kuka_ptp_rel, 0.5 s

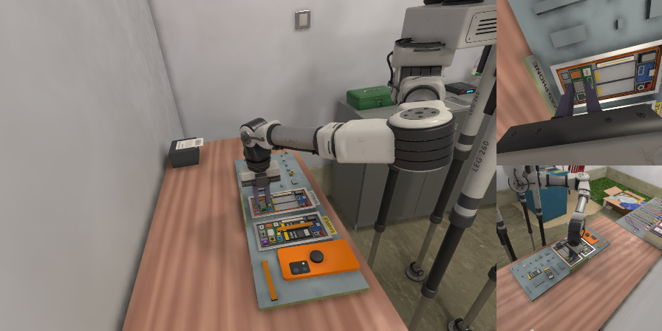R joints -61 93 100 114 92 80 37, 686 36 39, 0 1 -100, -100 0 0, 20. Torso joints 688. Base. Camera 750 642 544, -5 -85 -53, -99 12 -11

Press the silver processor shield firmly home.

PTP_REL {A1 -0.05, A2 0.00, A3 0.00, A4 0.01, A5 -0.04, A6 -0.01, A7 0.08}
GRIP(0.2)
